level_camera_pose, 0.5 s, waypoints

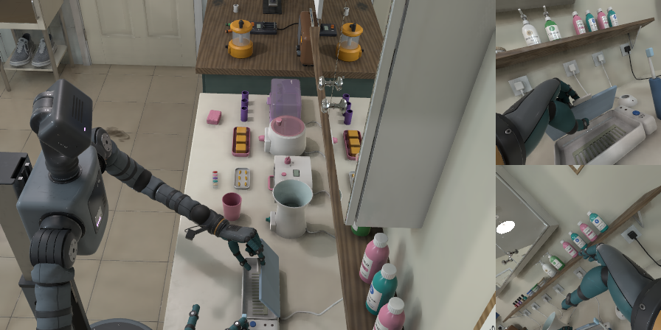R -42 999 611, 44 -2 90, 87 -23 -43, 96, tips 15 -12 123, 21 106 124, 4 106 125, -13 107 122, -28 104 102. L 45 1267 951, 50 67 -55, -72 67 18, 26, tips 15 -19 125, 15 -75 126, 6 -44 74, -10 -40 66, -21 -39 60. Camera 1396, 1 68 74, 100 -2 0
R489750403544498590587477457096t500500500i500500500m500500500r500500500l500500500 L511817488550567445428567518026t500500500i500500500m500500500r500500500l500500500

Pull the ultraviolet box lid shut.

R489750403544498590587477456096 L497833488545565439428567518025i500500499r500500499l501500499
